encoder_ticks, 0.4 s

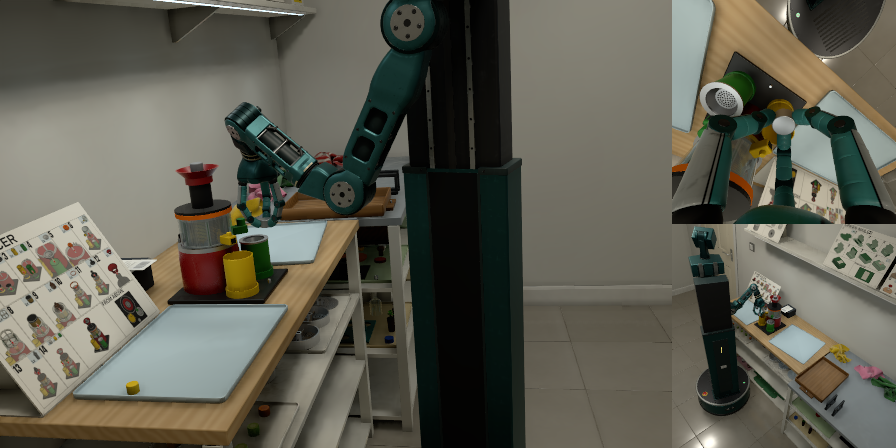R joints 80 21 110 -42 -112 -128, 81 -399 955, 0 0 -100, 90 43 0, 21, tips 0 -20 152, 17 10 152, -14 8 152. Torso joints 713. Base. Camera 1205 510 1320, -81 -52 -26, -51 85 -9
2956,2283,3304,1571,776,587,21,0,-20,152,17,10,152,-14,8,152,713,0,0,2048

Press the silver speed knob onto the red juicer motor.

2980,2246,3258,1570,792,726,6,1,-4,145,-2,-5,140,4,-2,141,713,0,0,2048
